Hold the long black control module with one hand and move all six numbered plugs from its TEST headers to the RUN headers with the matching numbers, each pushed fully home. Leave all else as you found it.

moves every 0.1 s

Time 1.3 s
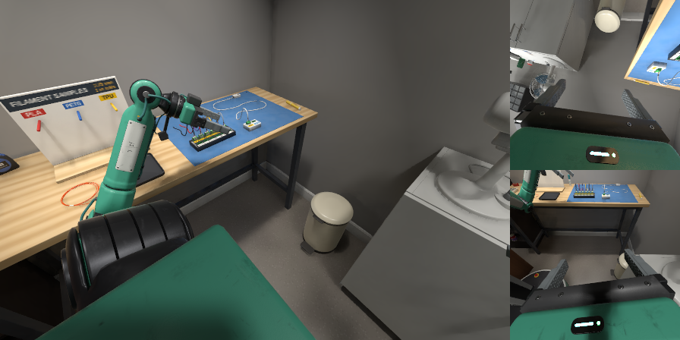C541 R611572307440545566567484572110e629609202 L475574396582551527462512592110e400617330

R500499498 L500499498
hold
L504498498500502500500
L510496497501504500500
L516495496501506500500
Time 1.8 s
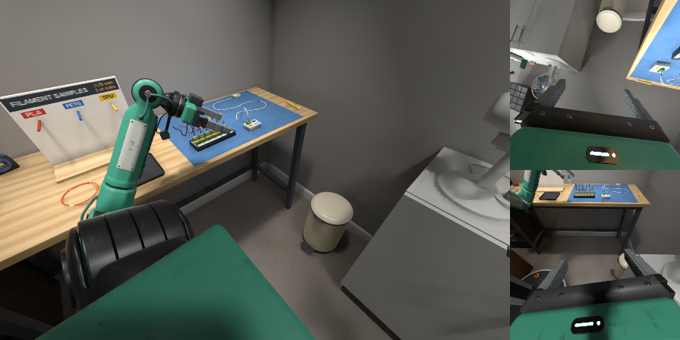C541 R611572307440546566567484572110e630609202 L477573396582551525465511593110e400616331

L522494494501509501500
L527494492501512501500
L532493489502514501500e499481519
L535493487501515501500e499476521
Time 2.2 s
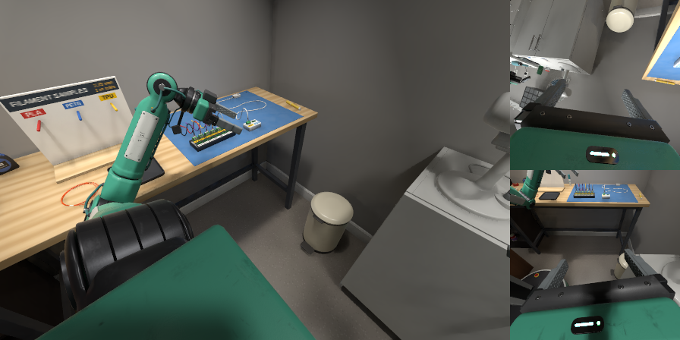C541 R611572307440546566567484572110e629609202 L489571393585552512481509598110e400610338

L537494484500517502500e501474524
L538496482500518502500e502470525
L538498481500518502500e502466525
L536499480498517503500e502462525
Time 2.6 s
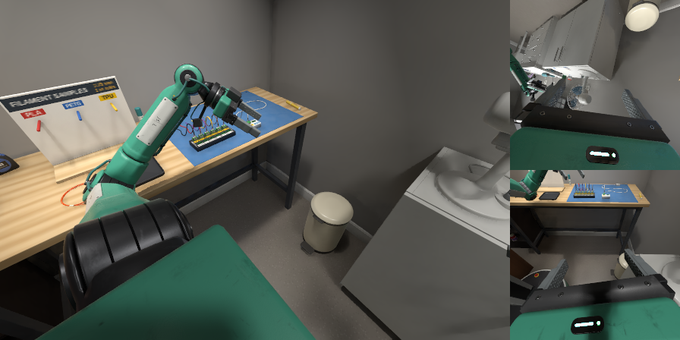C541 R611572307440546566567484572110e629609202 L505570387583555490506509599110e401597349

L533501479497517504500e502459524
L530504480496516504500e502455522
L525507482496513505500e504451520
L519510485495511506500e502448516
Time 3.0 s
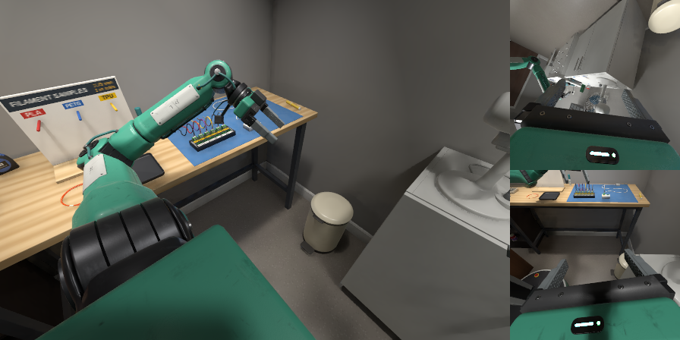C541 R611572307440546566567484572110e629609202 L518573379574560468528516595110e402578358

L513511490494508506500e503443513
L508513496494504507500e503441509
L501514503494501507500e502440504
R500499499 L493513510495497507500e502439499
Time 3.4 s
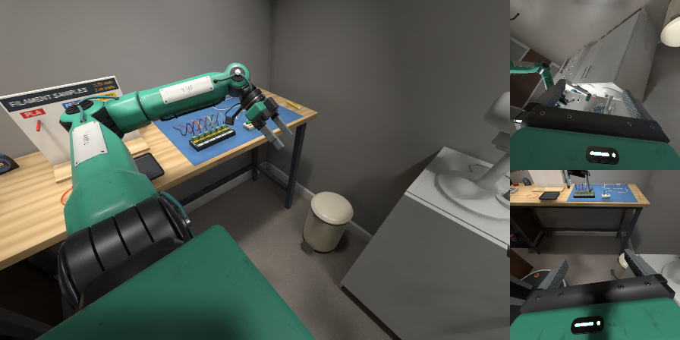C541 R611572307440546566567484572110e629609202 L522578377565563458533527591110e403554362

L486513516496494507500e502438494
L479510523498490507500e500439488
L472509528499487507500e501444485
L464505533501485506500e502445481
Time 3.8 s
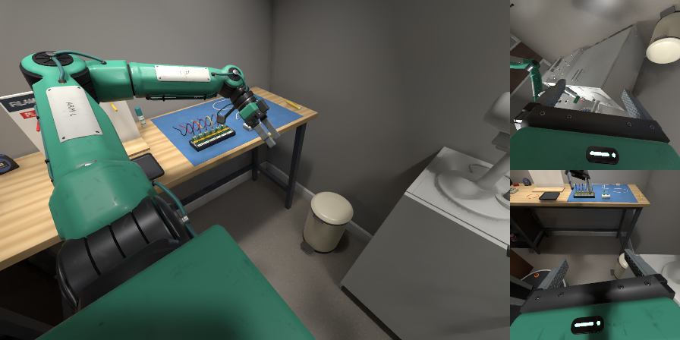C541 R611572307440546566567484572110e629609202 L514584388563568463517535592110e403529357

L457502537503483506500e502448477
L451496540504481505500e502452475
L446491540506480505500e502456473
L441487539507480505500e502459471
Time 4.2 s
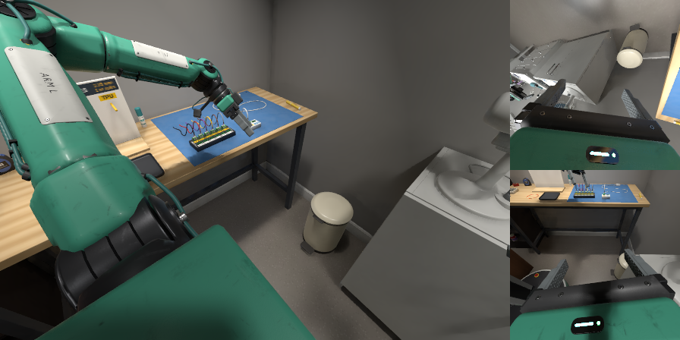C541 R611572307440546566567484572110e629609202 L493583405566574484488531594110e403508346

L437483536508480504500e502463469
L435479532509480504500e502467469
L434476527509481504500e502471469
L436475521509482503500e503474471
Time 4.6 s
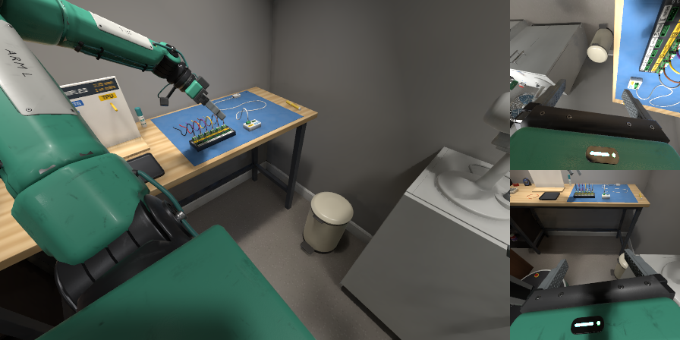C541 R611572307440546566567484572110e629609202 L465575419562577513459518590110e403493332

L440475516509483503500e503478473
L445476512508485503500e503482476
L451478508507488503500e503486480
L458481505506490502500e503488484
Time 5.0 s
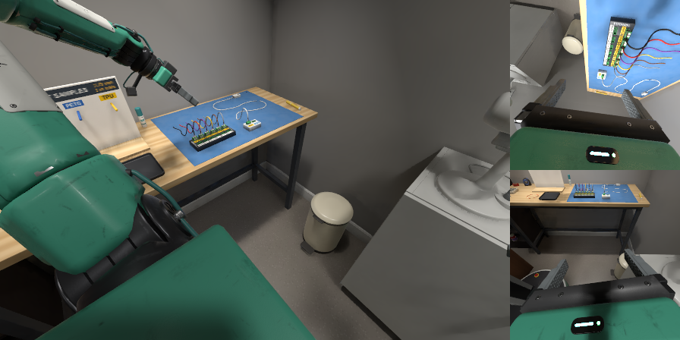C541 R611572307440546566567484572110e630609202 L441565425554577535440506580110e404486321

L467484502504492502500e503491487
L476488501503494501500e502494491
L486492500502496501500
hold
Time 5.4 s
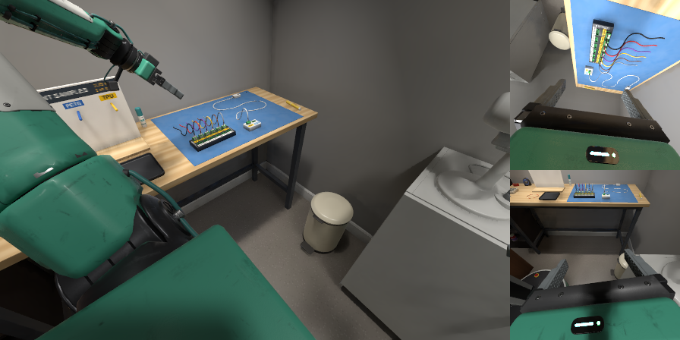C541 R611572307440546566567484572110e630609202 L431561426549575543433502574110e405483316

hold
hold
L500499498
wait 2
L500498498
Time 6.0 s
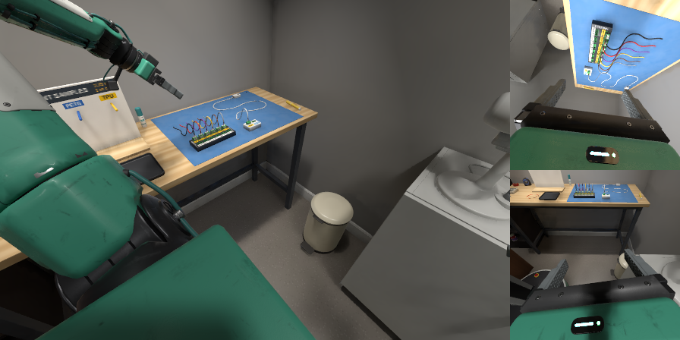C541 R611572307440546566567484572110e630609202 L430561426549576544432501574110e405482316

L500497497
hold
hold
hold
R499500499 L499500498
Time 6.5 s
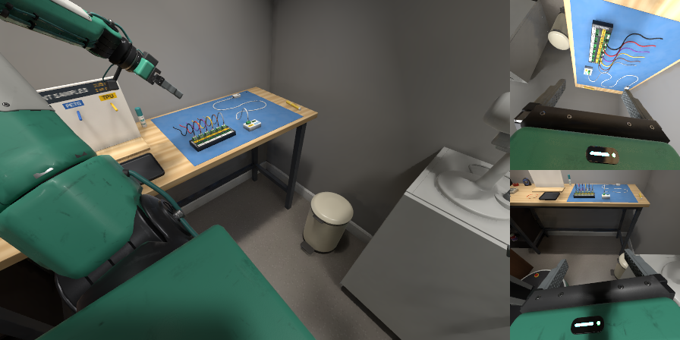C541 R611572307440546566567484572110e630609202 L430560426549576544432501574110e405482316

R499504499e500505501 L500503498e500505501
R500510498e500511501 L500509498e500511501
R500517498e500517500 L500516498e500518501
R500522499e499521500 L500521499e500521502
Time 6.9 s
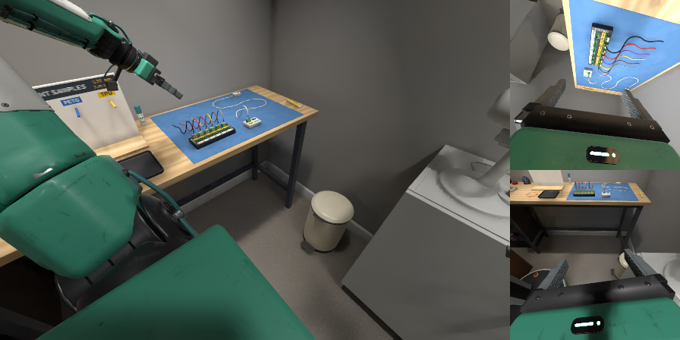C541 R611573307440546566567484572110e629609202 L430561426549576544432501574110e404483316

R500525499e498524499 L500525499e499523503
R500522498e499522500 L500522499e500522502
R500521498e500521500 L500521498e500522501
R500520498e500521500 L500519498e501521501
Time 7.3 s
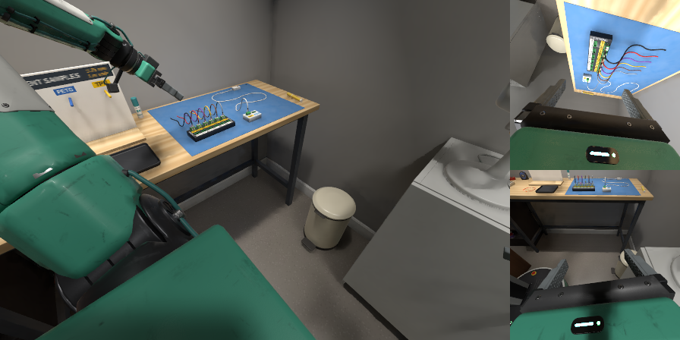C541 R611574307440546566567484572110e629610201 L430562426549576544432501574110e404483316

R500520499e500521501 L500520498e501521501
R500520499e500521501 L499519499e501521501
R500519499e500521501 L499519499e501521501
R500520498e500521500 L500519499e501521501
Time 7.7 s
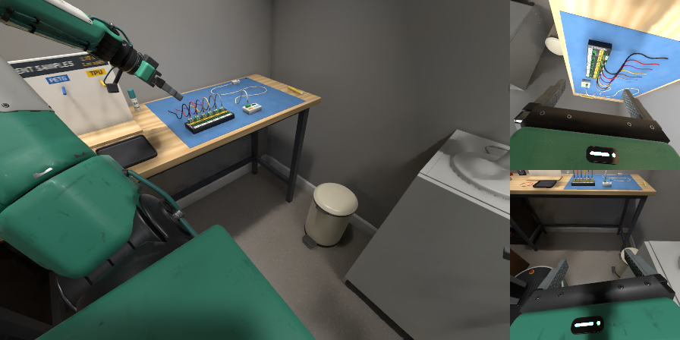C541 R611574307440546566567484572110e629610201 L430562426549576544432501574110e404483316

R500520498e500521500 L500519498e501521501
R500520499e500521501 L500519498e501521501
R499520499e500521501 L500520499e501521501
R499518499e501520501 L500518499e502520501
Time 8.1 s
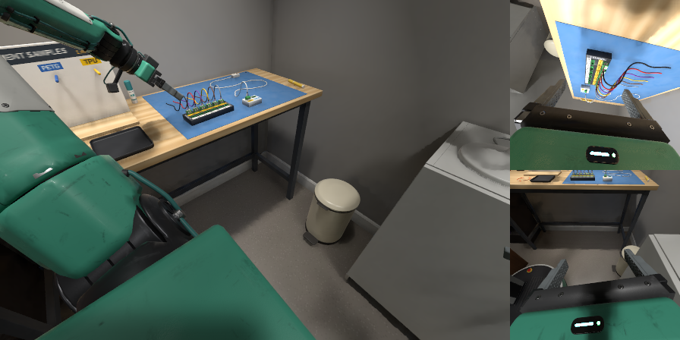C541 R611574307440546566567484572110e629610202 L430562426549576544432501574110e404483316

R500512499e502516503 L500512499e503517499
R500505498 L500504498
hold
hold
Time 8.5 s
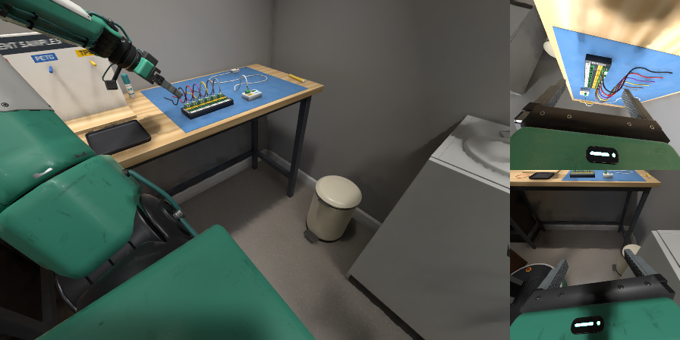C541 R611572307440546566567484572110e630608202 L430560426549576544432501574110e405482316

R500500499
hold
R500500500500500500480 L500499499500500500476
R493500503501500501500 L502506501
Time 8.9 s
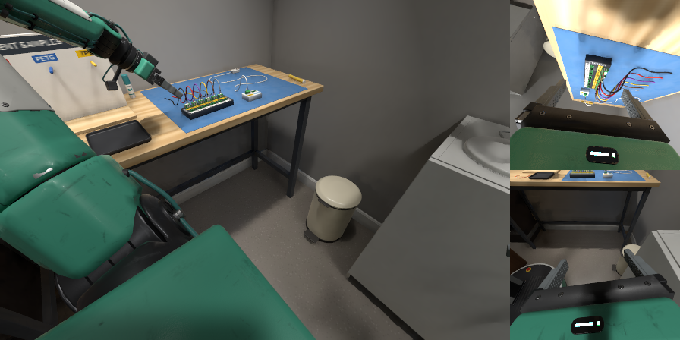C541 R611573307440546566567484572099e630609202 L430560426549576543432501574097e405482316

R484500508 L505515504
R472502517501501503500 L508526508
R463503523502501504500 L511532512500499500500
R457503526502501505500 L513531513499499502500
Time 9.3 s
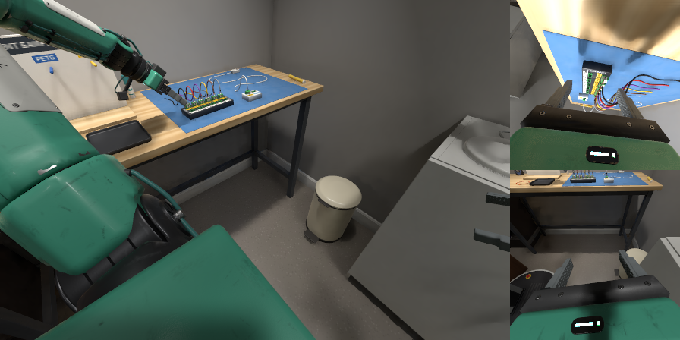C541 R600573314439542567569485571090e627612207 L434570429548576543432501573086e403487322

R455502527502501505500e483514526 L514526512498500503500
R455503527502501505500e481514528 L514521510498500503500
R455503527502501505500 L512519509498500502500
R454503527502502505500 L509514507
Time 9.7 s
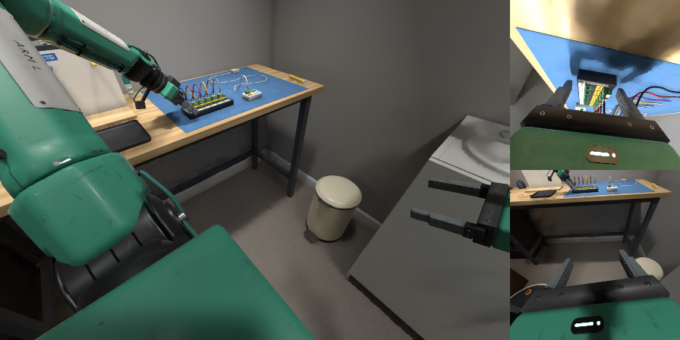C541 R581575326437536569571489570090e619617218 L439581435545579541432501573086e407490332

R454502527503502505500 L506509504500500500460
R454502527503501505500 L503504501500500500460
R455502528502501505500e474510529 L501500499500500500460
R455503528502501505500e471510529 L500500499500500501490e505498503
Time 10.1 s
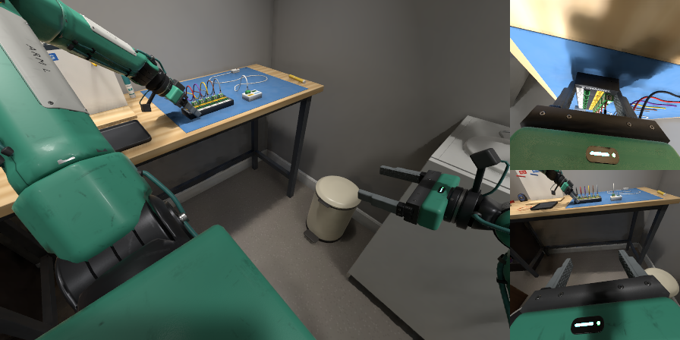C541 R561576338436529571573492568090e609621230 L441583436545579540432502573069e408491335

R455503528502501504500e471509527 L500500499500500500490e505498503
R455503528502502504500 L500500499500500500490e503500503
R455503528502502505500 Le501501502
R455503527502501505500
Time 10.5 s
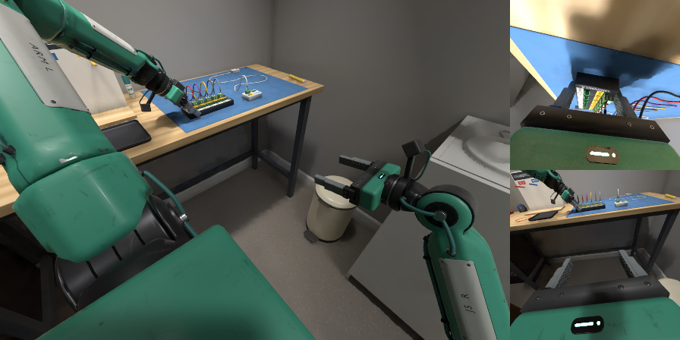C541 R541578350436523573574495567090e596624241 L441583436545580540432501573070e409491335

R457503526502501505500 L501500499
R461502524502501504500
R465502521502501504500
R471501517502501503500
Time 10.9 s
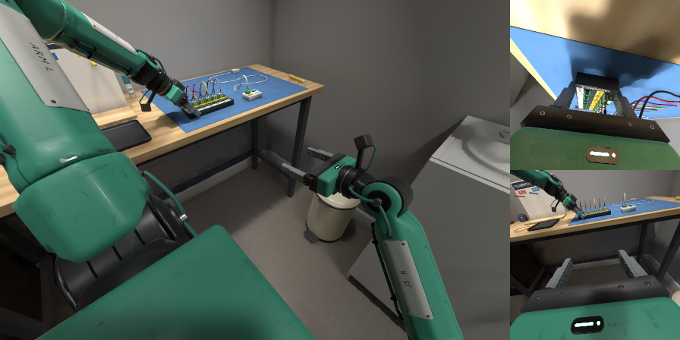C541 R524579361435517574575498566090e584626249 L441583436545580540432501573070e409490335

R477501514501501502500e485498511
R484500510501501502500e496495508
R489500506e502494505
R494500502e502496503
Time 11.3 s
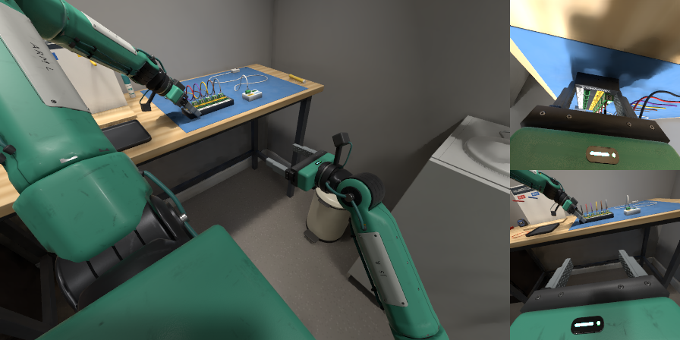C541 R516579366436514575576500565090e581624253 L441583436545580540432501573070e409490335

R498499500
hold
hold
hold
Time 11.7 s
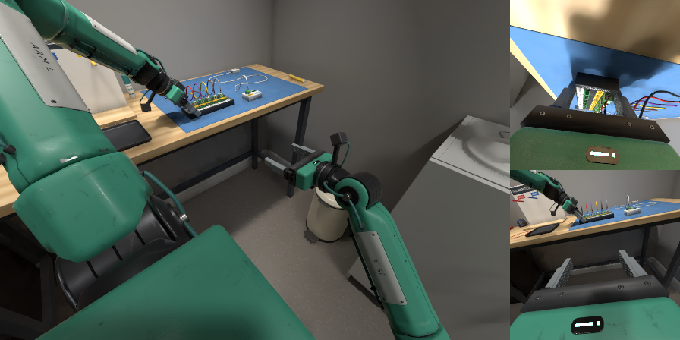C541 R516580366436514575576500565090e581624253 L441583436545580540432501573070e409490335

hold
L500500499
R500498498
hold
hold
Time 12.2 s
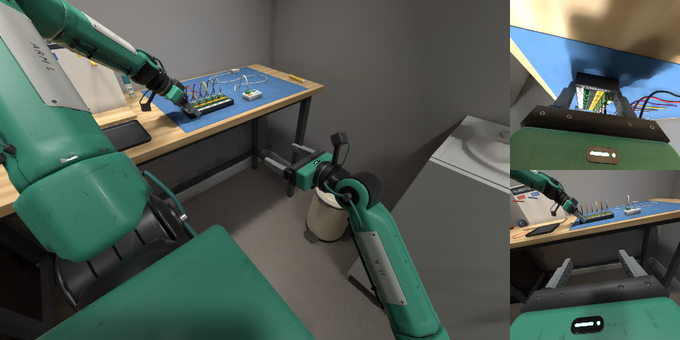C541 R516579366436514575576500565090e581624253 L441583436545580540432501573070e409490335

hold
L502491498
L503482496501501500500
L507472494501507500500
R500498497 L510468492501513499500
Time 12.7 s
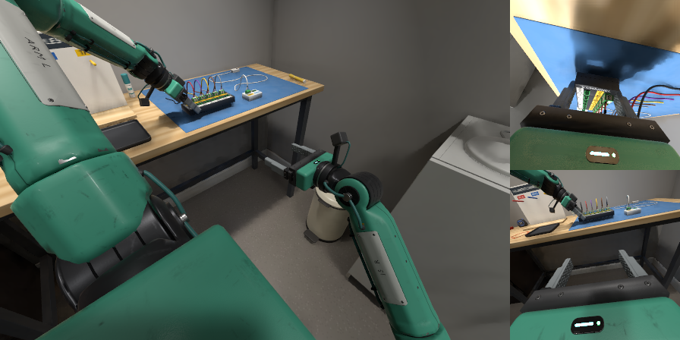C541 R516579365436514575576500565090e581624253 L443578435546580538435501576070e410488332

L512469492501516499500
L513471492501517499500
L513472490501517499500
L514473490501517499500e500501502
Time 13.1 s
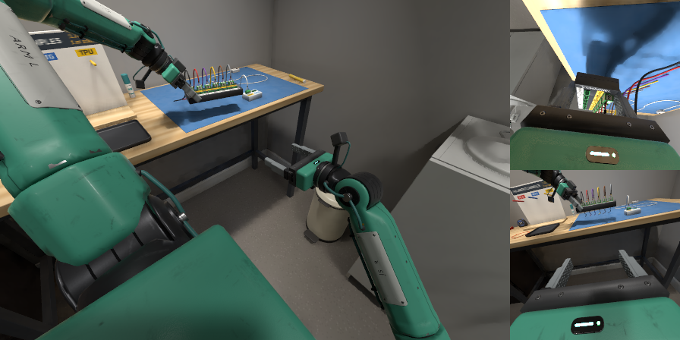C541 R516579365436514575576500565090e581624253 L448566431554580525456501590070e409488331

L516476488501517499500e502501504
L519480486500517500500e501503505
L521486484500517500500e499505505
L523490482500517499500e500505506
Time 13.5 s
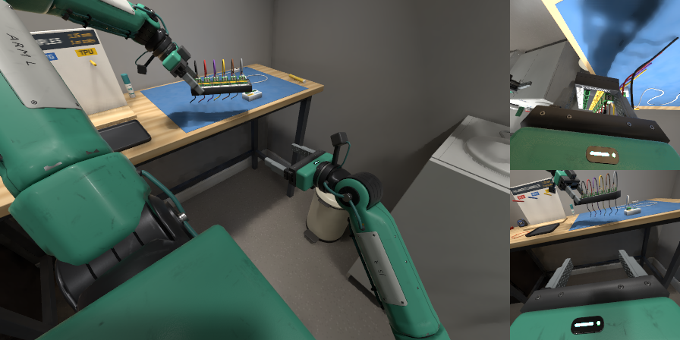C541 R516579365436514575576500565090e581624253 L456558426558581511481501598070e410488332

L525493480500517498500e500504506
L527495478501517499500
L527497478501517499500
L526497478500517499500
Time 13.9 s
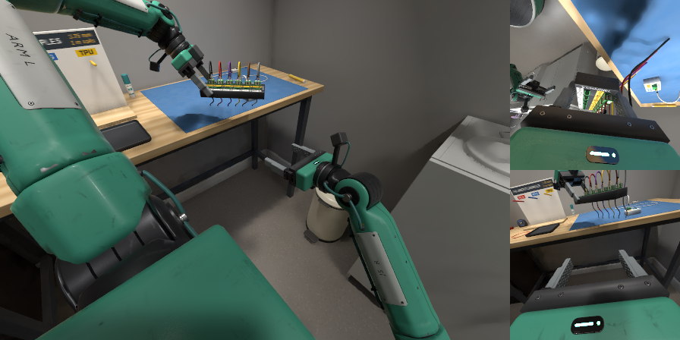C541 R516579365436514575576500565090e581624253 L467557418559580496507500600070e410489333

L525498479500518499500
L524499480500518499500e506506512
L519504484500517499500e506508515
L513510488499517499500e504512518
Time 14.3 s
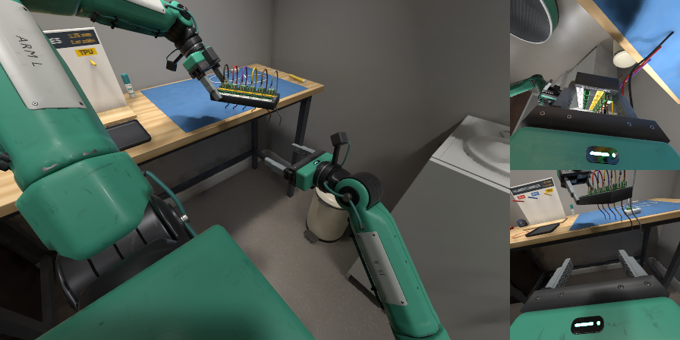C541 R516579365436514575576500565090e581624253 L476557411556581482530501595070e412490337

L506517492499517499500e503517522
L502522496500517499500e503521523
L500526499500517498500e503524525
L497528501499516498500
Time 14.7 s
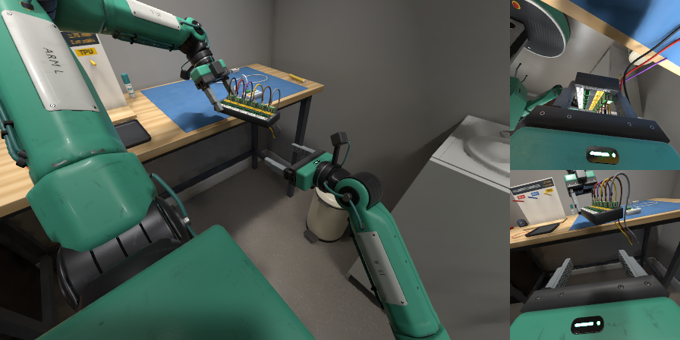C541 R516579365436514575576500565090e581624253 L479567409549580466557501582070e413498346

L495527502499516499500
L494525503500514499500
L493519505500510499500
L491513507500506500500
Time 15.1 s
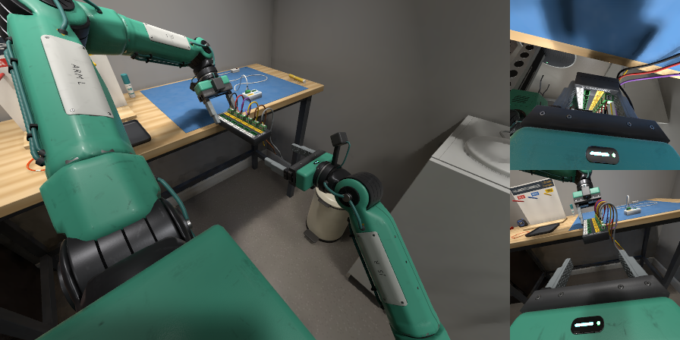C541 R516579365436514575576500565090e581624252 L476579411541580456572500569070e414507354

L492508507500503500500
L494505505500502500500e506507508
L496501502
hold
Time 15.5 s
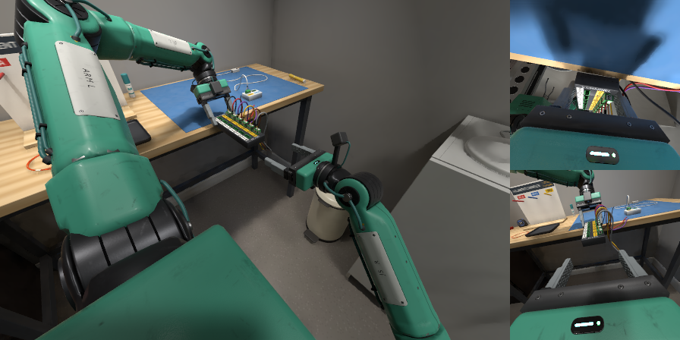C541 R516579365436514575576500565090e581624253 L474582413539580455575501566070e416509357

hold
L500498498499500499500
hold
L500498499
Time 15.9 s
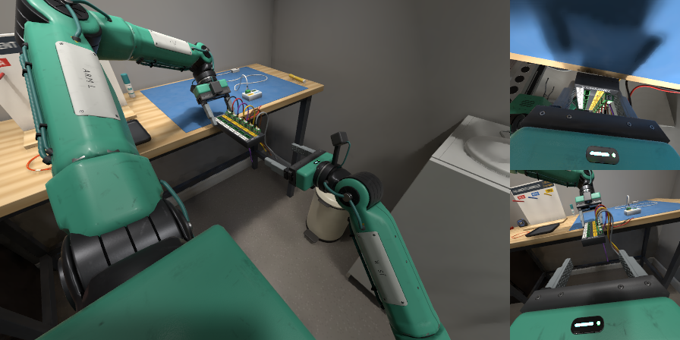C541 R516579365436514575576500565090e581624253 L474582414539580455575501566070e416510357

hold
hold
hold
hold
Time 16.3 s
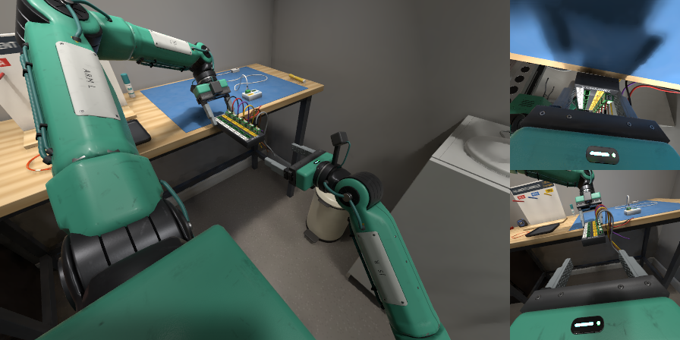C541 R516579365436514575576500565090e581624253 L474582414539580455575501566070e416510357

hold
hold
hold
hold
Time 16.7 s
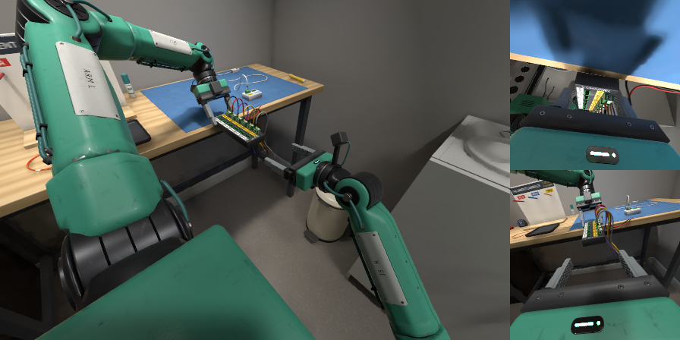C541 R516579365436514575576500565090e581624253 L474582414539580455575501566070e416510357

hold
hold
hold
hold
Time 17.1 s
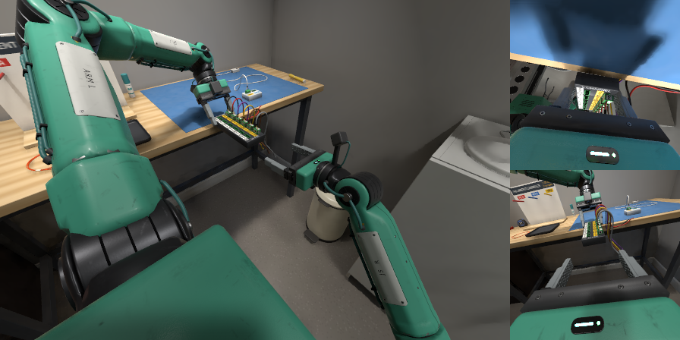C541 R516579365436514575576500565090e581624253 L474582414539580455575501566070e416510357

hold
hold
hold
hold
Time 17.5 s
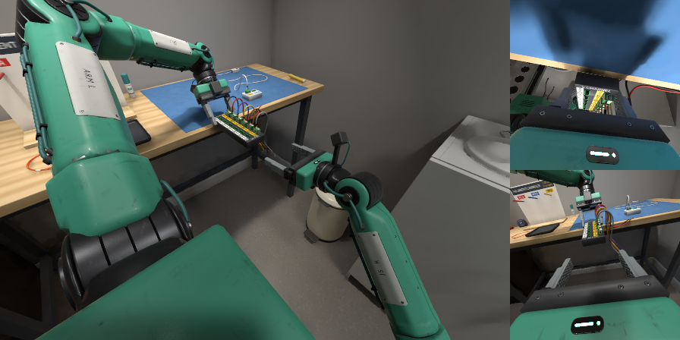C541 R516579365436514575576500565090e581624253 L474582414539580455575501566070e416510357

hold
hold
hold
hold
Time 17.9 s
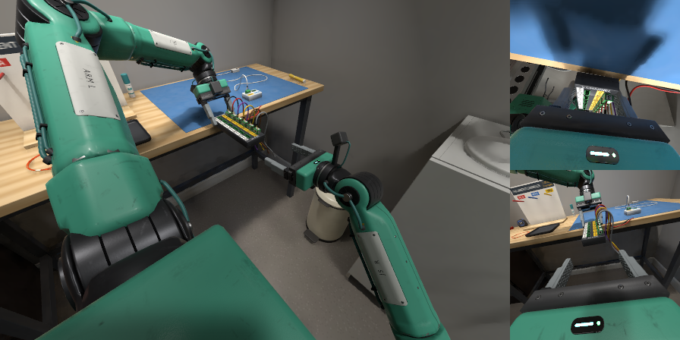C541 R516579365436514575576500565090e581624253 L474582414539580455575501566070e416510357

hold
hold
hold
hold
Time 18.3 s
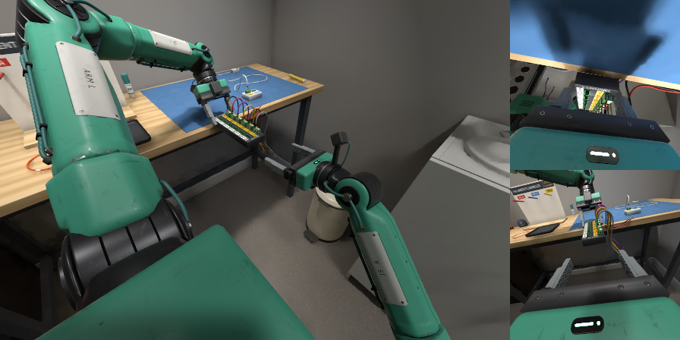C541 R516579365436514575576500565090e581624253 L474582414539580455575501566070e416510357

hold
hold
hold
hold
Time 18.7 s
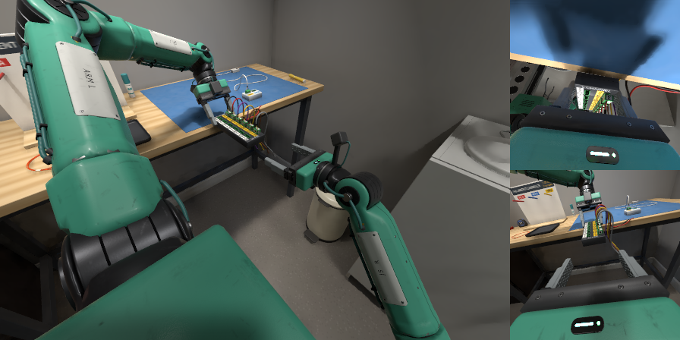C541 R516579365436514575576500565090e581624253 L474582414539580455575501566070e416510357

hold
hold
hold
hold
